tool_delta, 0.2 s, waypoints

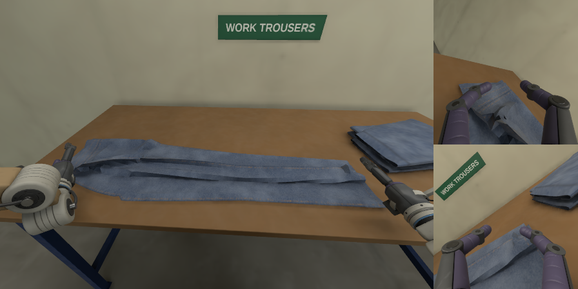R 439 344 367, 7 7 99, 79 61 -10, 47, tips 0 -32 146, 0 31 146. L -474 341 421, -51 2 86, 61 -69 38, 47, tips 0 32 146, 0 -32 146. Base. Head 3 35. Camera 1238, 0 58 81, 100 0 0

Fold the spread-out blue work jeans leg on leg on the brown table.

R503499490496495501504t500499500i500503500 L506498493503494504503t500501500i500498500 B499500500 E500500
